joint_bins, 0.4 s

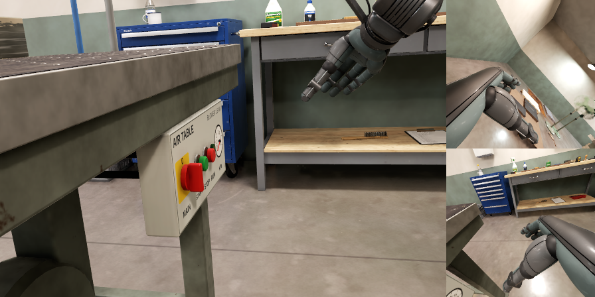R joints -39 93 105 -146 84 6, 266 -903 758, 35 -58 -73, -83 -56 5, 114, tips 18 -13 147, 25 124 148, 5 125 149, -15 125 145, -33 123 122. L joints -13 17 127 -45 -45 139, 539 452 776, 99 -8 -8, -9 -99 -8, 114, tips 18 13 147, 25 -124 148, 5 -124 149, -15 -125 145, -33 -123 122. Torso joints 554. Camera 855 -293 864, -50 -83 -25, -85 53 -6

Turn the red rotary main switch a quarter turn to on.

121 138 129 135 122 136 255 128 128 128 128 128 128 128 128 128 128 128 128 128 128 128 129 130 131 132 124 125 255 128 128 128 128 128 128 128 128 128 128 128 128 128 128 128 116
